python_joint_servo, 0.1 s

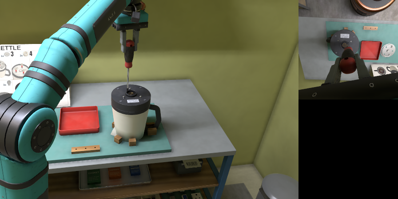R joints 58 2 70 0 108 -50, 370 -488 420, 0 0 -100, 14 99 0, 31. Base. Camera -412 10 811, 67 -51 -54, -57 -82 7
arm.servo_j([1.007, 0.038, 1.217, 0.004, 1.885, -0.865])
arm.gripper.move(0.031)
base.move(0.000, 0.000, 0.000)

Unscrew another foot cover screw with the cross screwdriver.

arm.servo_j([1.029, 0.053, 1.198, 0.003, 1.888, -0.277])
arm.gripper.move(0.022)
